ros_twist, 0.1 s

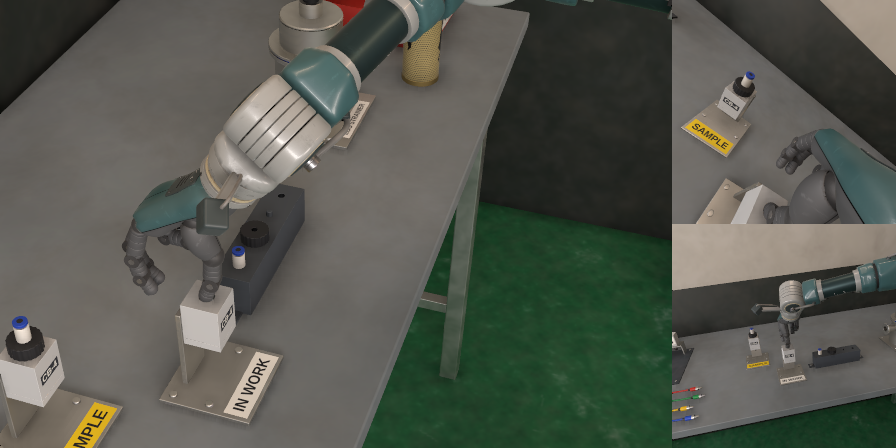R 668 26 125, -1 1 -100, 98 -18 -1, 42, tips 16 19 125, 24 76 125, 7 76 125, -10 40 66, -21 39 60. Base. Camera 414 777 836, 10 -77 -63, -99 -14 1

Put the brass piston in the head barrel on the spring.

twist: {linear: {x: -0.042, y: -0.131, z: 0.070}, angular: {x: 0.00, y: 0.00, z: 0.00}}
gripper: {position: 0.054}
thumb: {thumb_x: -0.001, thumb_y: -0.010, thumb_z: -0.004}
index: {index_x: 0.000, index_y: 0.000, index_z: 0.000}
middle: {middle_x: 0.000, middle_y: 0.000, middle_z: 0.000}
ring: {ring_x: 0.000, ring_y: 0.000, ring_z: 0.000}
little: {little_x: 0.000, little_y: 0.000, little_z: 0.000}
cmd_vel: {linear: {x: 0.000, y: 0.000}, angular: {z: 0.00}}
